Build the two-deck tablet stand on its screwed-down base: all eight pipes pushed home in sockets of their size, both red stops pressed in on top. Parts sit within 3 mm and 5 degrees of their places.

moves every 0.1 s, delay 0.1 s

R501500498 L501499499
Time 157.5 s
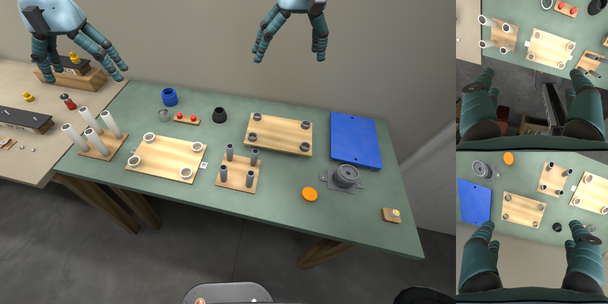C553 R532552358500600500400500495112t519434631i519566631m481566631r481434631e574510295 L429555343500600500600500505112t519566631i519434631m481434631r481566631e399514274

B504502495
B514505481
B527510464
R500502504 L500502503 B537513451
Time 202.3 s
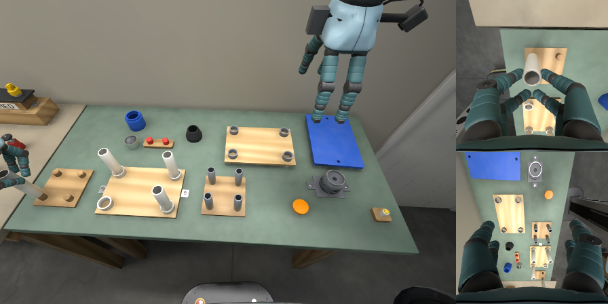C553 R541552326500600500496500400112t519434631i519566631m481566631r481434631e601510280 L376602308499600500504500600022t519519631i519481631m481491627r481509627e374548231

L554491493i500504499m500494502
L562497492t500498500r500504501
L567502491i500503499m500497501r500503501
L569505491t500499500r500503501
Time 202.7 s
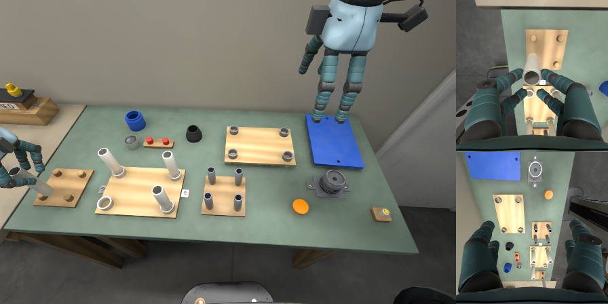C553 R541552326500600500496500400112t519434631i519566631m481566631r481434631e601510280 L390597307499600500504500600023t519520631i519480631m481484630r481516629e374547232

L569507490m500498501
Re499500501 L566507491i500502499e503488525
L558507491m500498500e503487525
L546507493e504487523
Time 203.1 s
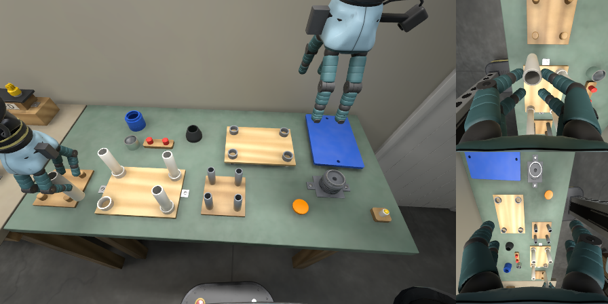C553 R541552326500600500496500400112t519434631i519566631m481566631r481434631e601510280 L411598305499600500504500600024t519520631i519480631m481482631r481518630e374545238

L529505494r500501501
L516503496i500502500
Lt500498499i500503499m500501500
Li500504499r500499499
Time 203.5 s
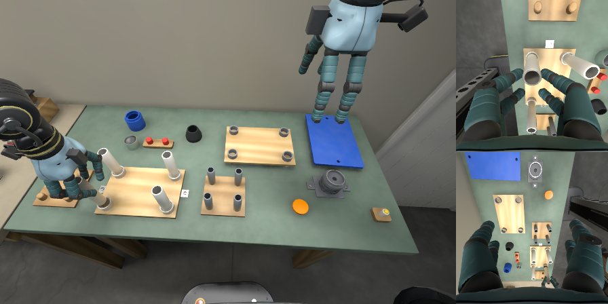C553 R541552326500600500496500400112t519434631i519566631m481566631r481434631e601510280 L422600303499600500504500600024t519520631i519480631m481481630r481519631e375542243

Lr500499499
Lt500497500m500502500r500498499
Lt500495499i500508498m500505499r500496499
Lt500494498i500509497m500506498r500494498
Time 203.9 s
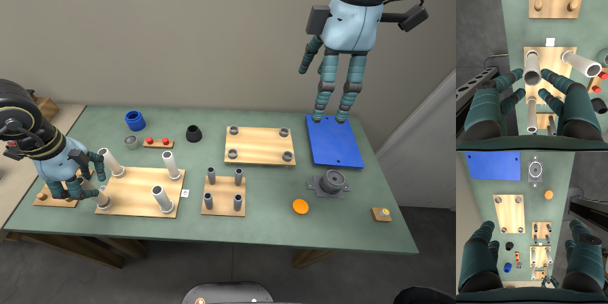C553 R541552326500600500496500400112t519434631i519566631m481566631r481434631e601510280 L423600303499600500504500600024t519520631i519480631m481482630r481518630e375542244

Lt500496499i500508498m500503499r500496499
Lt500497499i500506498m500499500r500499500
Lt500498500i500505499m500497501r500503501
Li500504499r500504501
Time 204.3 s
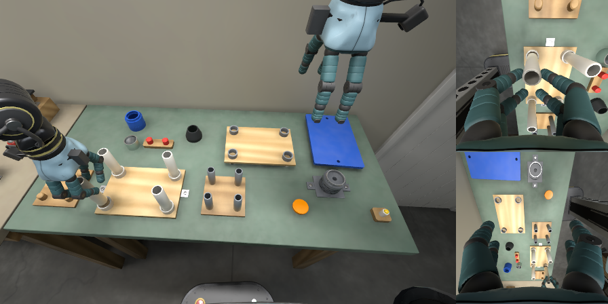C553 R541552326500600500496500400112t519434631i519566631m481566631r481434631e601510280 L423600303499600500504500600023t519519631i519480631m481486629r481514629e375542244

Lt500499500i500503500m500497501r500504501
L500501499m500497501
L500503499i500502500
L500507499r500502500
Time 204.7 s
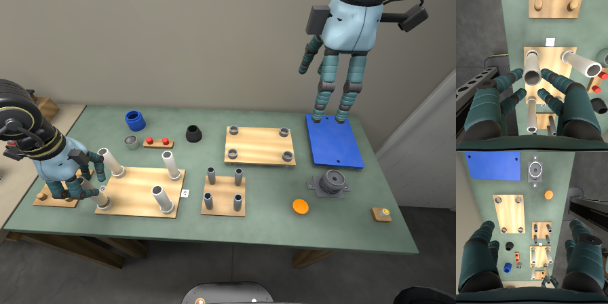C553 R541552326500600500496500400112t519434631i519566631m481566631r481434631e601510280 L423600303499600500504500600024t519520631i519480631m481483630r481518630e375542244

L500509499
L500511499m500499500
L500511499
L500510500
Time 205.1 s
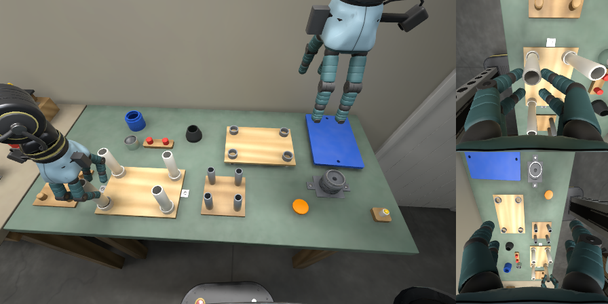C553 R541552326500600500496500400112t519434631i519566631m481566631r481434631e601510280 L422603303499600500504500600024t519520631i519480632m481481631r481520630e375543244

L501508500
L501505500
L501503499t500499500i500502499
L500503499i500501500
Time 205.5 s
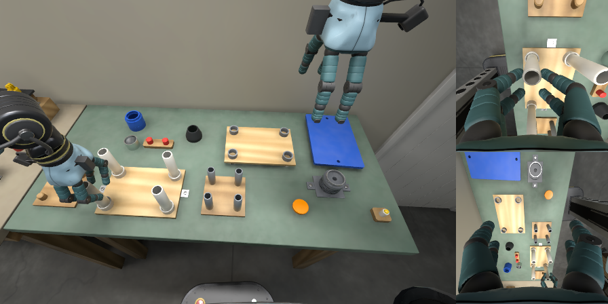C553 R541552326500600500496500400112t519434631i519566631m481566631r481434631e601510280 L422606304499600500504500600024t519520631i519480632m481481631r481520630e375543244

L500506499t500501500i500499500m500499500r500501500
L495514499t500503500i500496500m500496500r500504500
L490523499t500505500i500494500m500495500r500505500
L487532500r500503500
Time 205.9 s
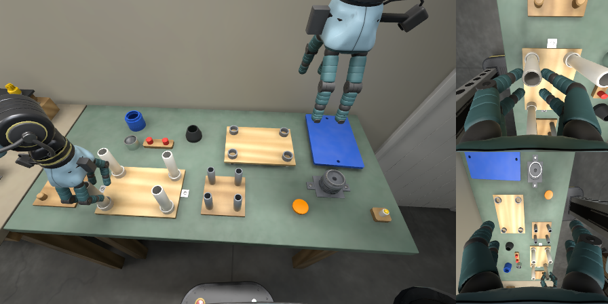C553 R541552326500600500496500400112t519434631i519566631m481566631r481434631e601510280 L422608304499600500504500600026t519521631i519479632m481480631r481521630e375543244

L487536500m500497500r500502500
L491535499m500498500
L495530499i500500499r500502500
L498524499
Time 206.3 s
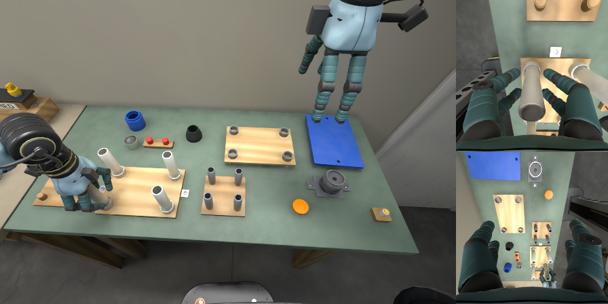C553 R541552326500600500496500400112t519434631i519566631m481566631r481434631e601510280 L418618304500600499504501600035t519525632i519474632m481475631r481524630e375545244

L500519499
L501516499r500501501
L501514499
L500514498
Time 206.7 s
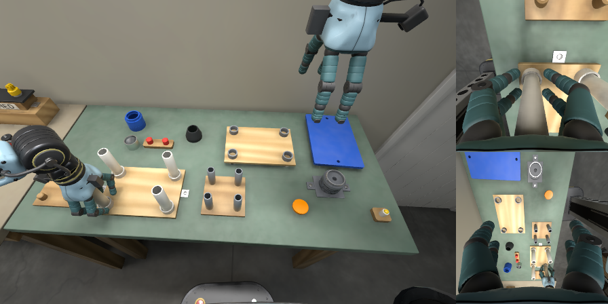C553 R541552326500600500496500400112t519434631i519566631m481566631r481434631e601510280 L418624304499600500504500600035t519525632i519474631m481475631r481526631e375546245

hold
hold
hold
hold
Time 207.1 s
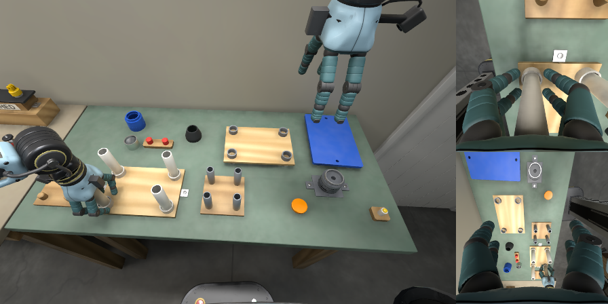C553 R541552327500600500496500400112t519434631i519566631m481566631r481434631e600511282 L417625305499600501504499600035t519525632i519474631m481475631r481526631e374546246

hold
R501510506 L498501499
R504522512 L498488499
R508539519 L499468499
R512551524500501500500 L500448499
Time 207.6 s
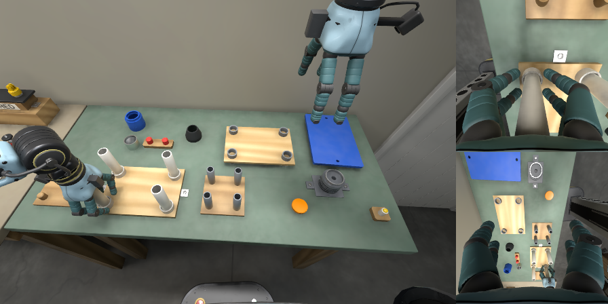C553 R542554328500600500496500400112t519434631i519566631m481566631r481434631e601511282 L417624304500600500504500600035t519525632i519474631m481475631r481526631e375546245

R517559525 L501433498
R519563526e503522512 L503430498t500506499i500495500m500494500r500505499
R519566528e501523513 L508436503t500518499i500483500m500482500r500517499
R518567530e499523514 L516447510t500527500i500473500m500473500r500526500
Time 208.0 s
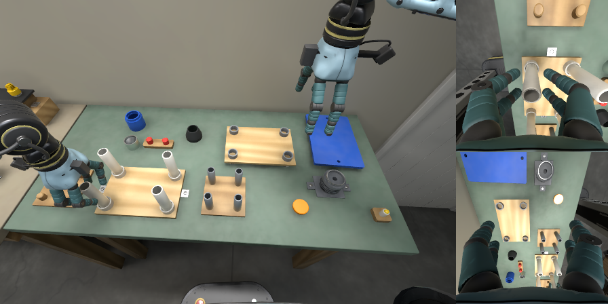C553 R546571335500600499496499400112t519434631i519566631m481566631r481434631e603518284 L418607304500600500504500600036t519526631i519474631m481474631r481527631e375545241

R517567531e497525515 L530462521i500477500
R518567531e494526517 L543475530
R518567530e492527517 L553488537
R518564529e490527517 L558496540
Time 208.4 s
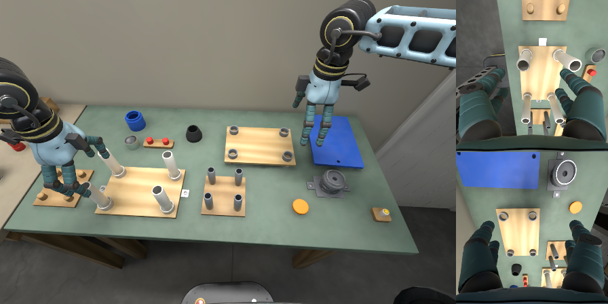C553 R551592345500600499496499400112t519434631i519566631m481566631r481434631e602525289 L425594309499600500504500600087t519552631i519449631m481449631r481550631e377539250

R515556524 L560502541
R512544519 L560505541501500499500r500501500
R508529512 L560506541
L560507541
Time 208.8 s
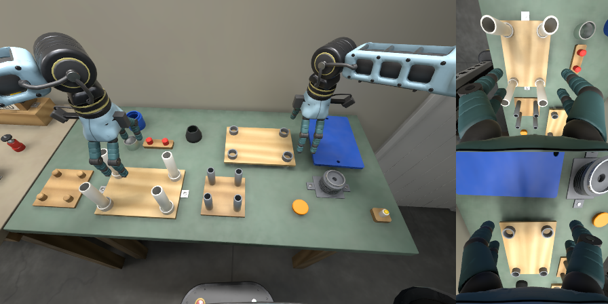C553 R555608352500600499496499400112t519434631i519566631m481566631r481434631e598533294 L439593320499600499504501600090t519553631i519447631m481447631r481552631e387532269

L560507541
L560507541
L560507541
L560507541
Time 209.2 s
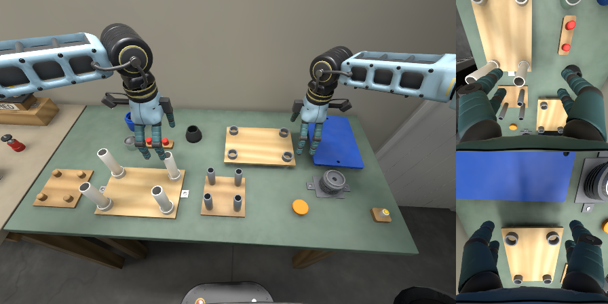C553 R557614355500600500496500400112t519434631i519566631m481566631r481434631e598535294 L460596335499600499504501600090t519553631i519447631m481447631r481553631e403531286

L559511541
L557517540
L551527536
L543537530
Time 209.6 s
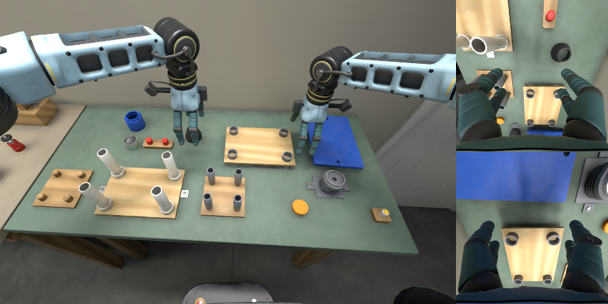C553 R557614355500600500496500400112t519434631i519566631m481566631r481434631e598535294 L478599349499600499504501600090t519553631i519447631m481447631r481553631e423535296

L530541521
L518538512
L507526506
L501514502
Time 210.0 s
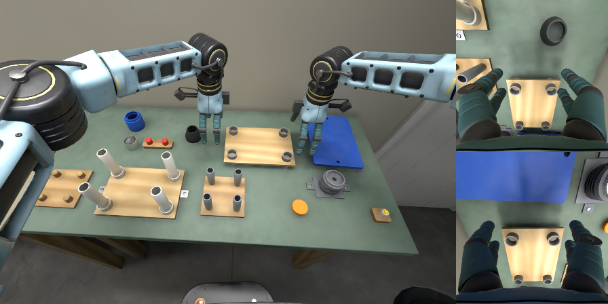C553 R556614355500600500496500400112t519434631i519566631m481566631r481434631e597535294 L489610357499600499504501600090t519553631i519447631m481447631r481553631e439543300

L499506500
hold
hold
hold
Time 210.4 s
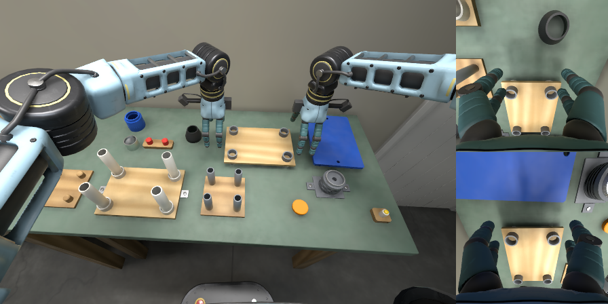C553 R556614355500600500496500400112t519434631i519566631m481566631r481434631e598535294 L490614358500600500504500600090t519553631i519447631m481447631r481553631e441545300

hold
hold
R498499499 L498499498
L497499498
R498499499
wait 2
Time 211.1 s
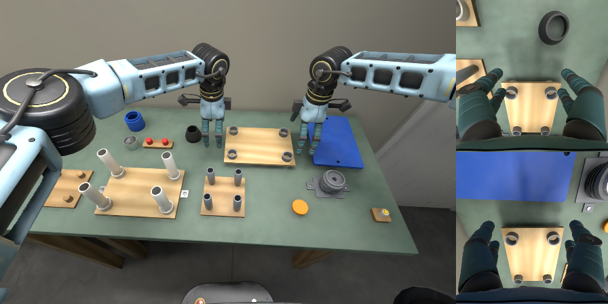C553 R556614355500600500496500400112t519434631i519566631m481566631r481434631e597535294 L490614357500600500504500600090t519553631i519447631m481447631r481553631e440545300

hold
Rt500501500
Rt500515506i500493503m500493503r500507503
Rt500544509i500474508m500474508r500523508
Rt500570502i500453509m500453509r500543509
Rt500584483i500451506m500451506r500551505
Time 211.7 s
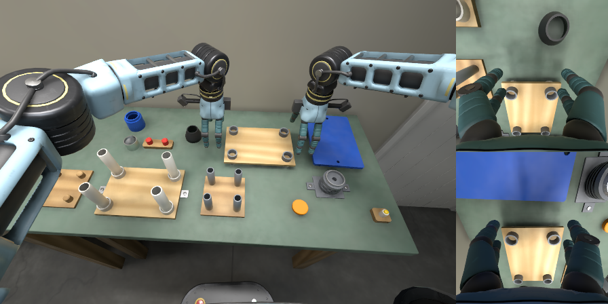C553 R556614355500600500496500400095t519449637i519560634m481560634r481440634e597535294 L489614357500600500504500600090t519553631i519447631m481447631r481553631e440545300

Rt500563478i500463501m500463501r500536502
Rt500535482i500482499m500482499r500518500
Rt500517489i500495500m500497500r500506500
Rt498508494i500486498m500500499r500505498
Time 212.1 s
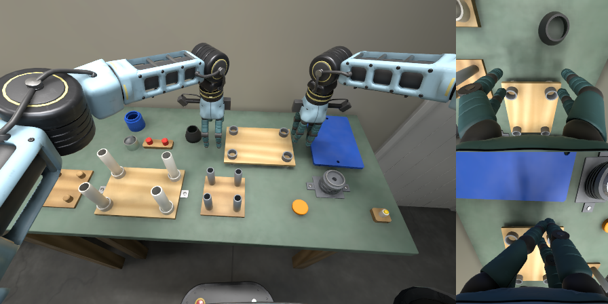C553 R556614355500600500496500400000t519519629i519529641m481513640r481485640e597535294 L489614357500600500504500600090t519553631i519447631m481447631r481553631e440545300

Rt492498499i500483491m500499491r500505490
Rt487487501i500479477m500497477r500502476
Rt486481502i500485468m500500469r500498468
Rt490483502i500491473m500502473
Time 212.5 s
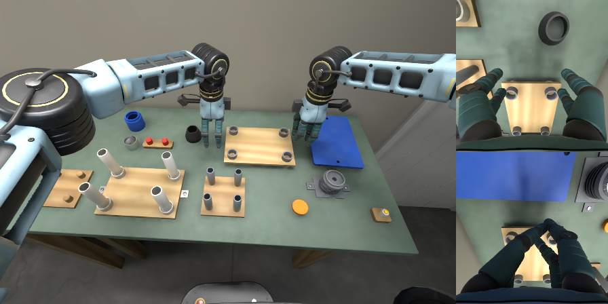C553 R556614355500600500496500400000t512516630i519524637m481511634r481491633e597535294 L489614357500600500504500600090t519553631i519447631m481447631r481553631e440545300

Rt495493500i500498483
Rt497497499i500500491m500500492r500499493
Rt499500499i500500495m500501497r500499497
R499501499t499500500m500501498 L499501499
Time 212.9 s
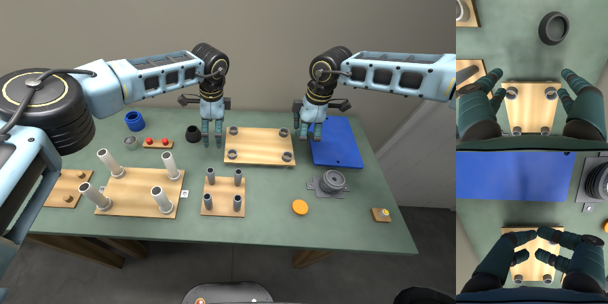C553 R556614355500600500496500400000t502501631i519514610m481512608r481488607e597535294 L489614357500600500504500600090t519553631i519447631m481447631r481553631e440545300

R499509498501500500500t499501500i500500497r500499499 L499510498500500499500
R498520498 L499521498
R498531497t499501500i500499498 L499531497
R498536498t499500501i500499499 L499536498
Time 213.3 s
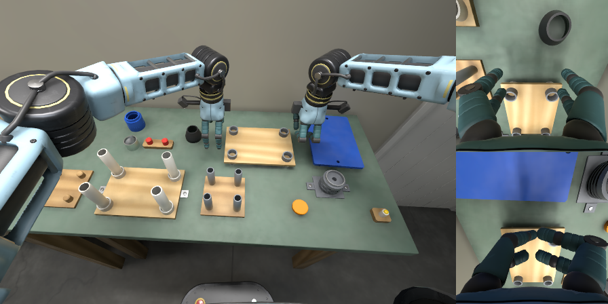C553 R556616355500600500496500400000t502501631i519514606m481513606r481488606e597536295 L489616357500600500504500600090t519553631i519447631m481447631r481553631e440546300

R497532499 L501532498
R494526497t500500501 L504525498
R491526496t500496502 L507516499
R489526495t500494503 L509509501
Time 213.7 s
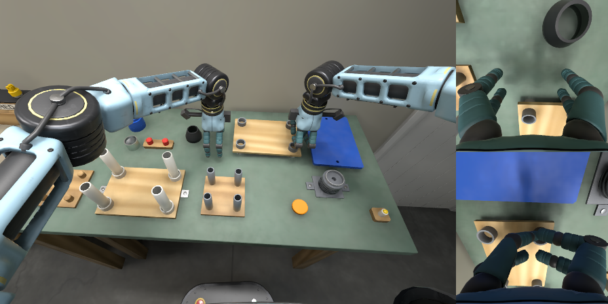C553 R556622357500600502495502400000t502507629i519513605m481513606r481487606e596539297 L490627358500600500504500600090t519553631i519447631m481447631r481553631e442552301

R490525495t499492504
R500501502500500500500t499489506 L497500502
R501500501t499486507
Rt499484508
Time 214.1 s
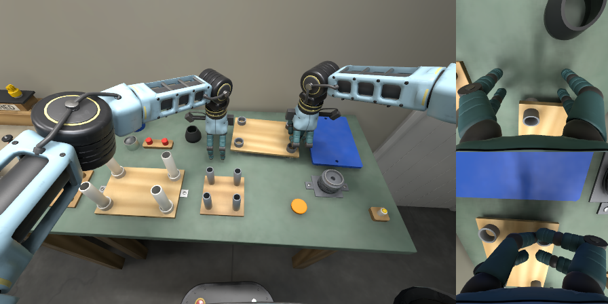C553 R554623357500600501496501400000t502513626i519513605m481513606r481487606e594540298 L492629358500600500504500600090t519553631i519447631m481447631r481553631e444554301

Rt499487505
Rt499491503 L499497497
R500493497t499500500 L499494496
R500487498t500505498 L499487497
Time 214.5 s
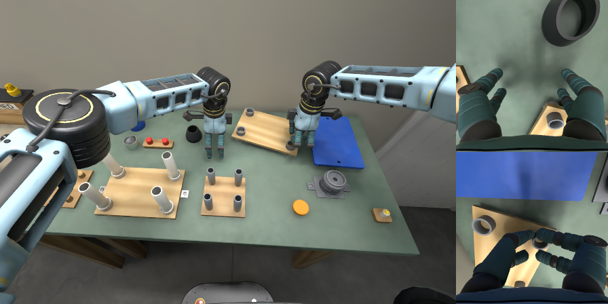C553 R555623357500600502495502400002t501495634i519513605m481513606r481487606e595539296 L491628357500600500504500600090t519553631i519447631m481447631r481553631e443552300

R500479497500501500500 L498478499500501500500
R499471493500503500500 L497469499500503500500
R498466485500506500500 L496462498500506500500
R497464475499510500500 L495455496500510500500
